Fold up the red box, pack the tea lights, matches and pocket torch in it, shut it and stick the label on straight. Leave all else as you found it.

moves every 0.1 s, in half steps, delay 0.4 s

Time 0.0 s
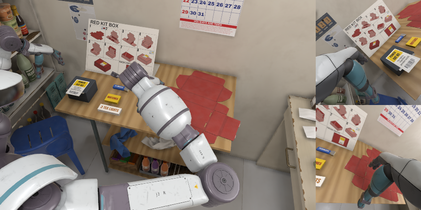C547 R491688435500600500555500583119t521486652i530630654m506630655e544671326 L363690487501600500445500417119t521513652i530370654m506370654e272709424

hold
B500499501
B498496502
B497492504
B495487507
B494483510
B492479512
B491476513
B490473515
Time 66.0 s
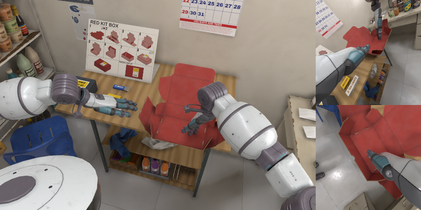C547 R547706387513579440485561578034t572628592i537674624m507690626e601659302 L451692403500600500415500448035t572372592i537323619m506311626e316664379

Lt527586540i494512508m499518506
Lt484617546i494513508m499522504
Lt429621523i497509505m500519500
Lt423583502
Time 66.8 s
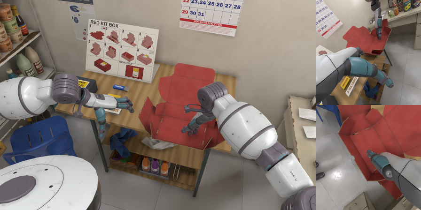C547 R547706387513579440485561578033t572628592i537674624m506690626e601659302 L451692403500600500415500448119t535532640i530340631m506339632e316663379

Rm500493507 L506502506t498495504i500503503m500502502
L528502519496508500500t498490509i500506506m500506506
L554502535489516499500t500489509i500509508m500509508
Rm501493508 L566502546487522500500t500490507i500511509m500510509
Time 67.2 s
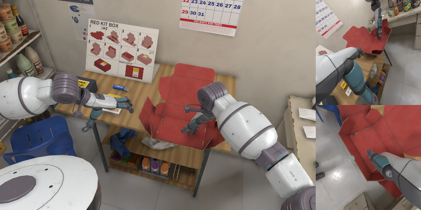C547 R547706387513579440485561578033t572628592i537674624m506690626e601659302 L451692403500600500415500448119t522544631i530340631m506340632e316663379

R504522497 L568502547488522498500t500490506i500511509m500511509
Rm501493508 L566500546488522498500i500511508m500511508
L563500547488520498500i500511508m500511508
L562500549488520498500t500498501i500511507m500511507e573506534
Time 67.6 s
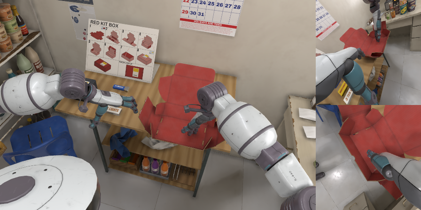C547 R547706387514579440485561578033t572628592i537674624m506689626e601658302 L461692409500600493409497458119t521531642i530351641m506350642e325665385

L561500548488520496500t500498501i500511506m500511506e572500531
L560498550488520496500t500496502i500511505m500511504
L561500551488520498500t500493504i500511503m500511502
L561500552489522499500t500491505i500511501m500511500
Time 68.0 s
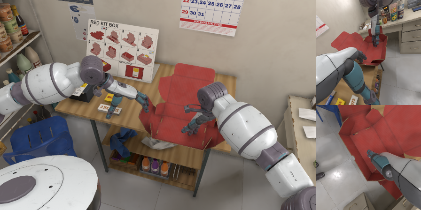C547 R547706387514579440485561578033t572628592i537674624m506689626e601658302 L474691418500599483404495473119t521524646i530365651m506364652e341667393

L561500552489522499500t500490505i500509500m500511500
L558500553488520498500t500490503i500508499m500510500
Rm501494507 L558500553488520498500t500489502i500509500m500510500
L557502555489520499500t500489501i500510500m499511500e604486512
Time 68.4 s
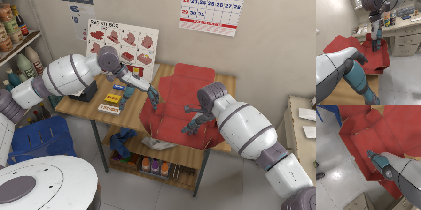C547 R547706387514579441485561578033t572628592i537674624m506689626e601659302 L485691426498597476401495487119t521518650i530378655m506377654e359668399

L560504554489522499500t500490500i500510500m499511500
L557506555490522497500t500492499i500511500m500511500
Rm502493507 L556512552490520497500t500491499i500505500m500505500
L544528541490518497500t500490500i500505500m500505500
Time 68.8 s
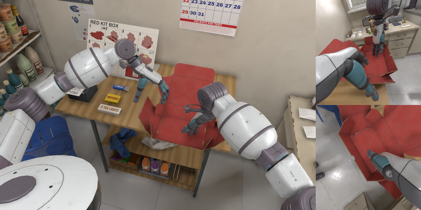C547 R547706387514579440485561578033t572628592i537674624m506689627e601659301 L498690438495594467400496505090t521502654i530392654m506392654e381668403

Rm501493506 L529546527493516496500t500490500i500504500
Rm501494505 L511558513497514494500t500489500
L501560503499510493500t500496500i500503500m500502500
Rm501493507 L500558496500506496500t501486499i500510499m500506499e492530498
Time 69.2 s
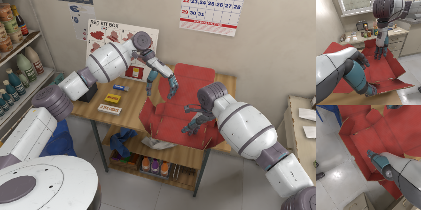C547 R547706387514579441485561578033t572628592i537674624m507689626e601659302 L507692446492592461402500518072t521492653i530399654m506400654e407665402

L505548491500504496500t500499500i500499500m501500500e491526500
Rm501492508 L514536487t499500500i500497500m500498500e496522500
L519524485501498503500e496514500
L515514485502488513500t500501500
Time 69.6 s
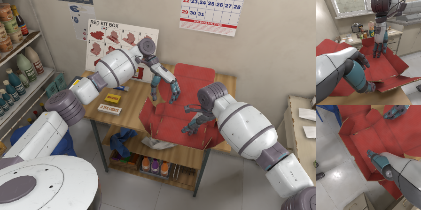C547 R547706387513579441485561578033t572628592i537674624m506689625e601659301 L509703447493591460404504526056t522482653i530406654m506405654e411670401

L505510487505478521500
R503520495m501493508 L499506488506474523500
L499504488505474521500
Rm501493509 L503504495504484514500
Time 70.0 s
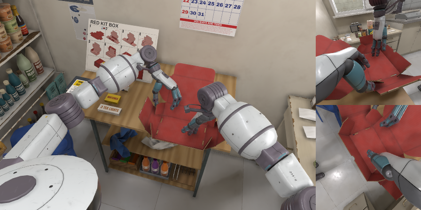C547 R547707387513579441485561578033t572628592i537674624m506689626e601659301 L511709443491591460402499522058t521481653i530403654m506403654e410673401

Rm501493508
Rm501494507
hold
L501504503t500498500i500501500m500501500
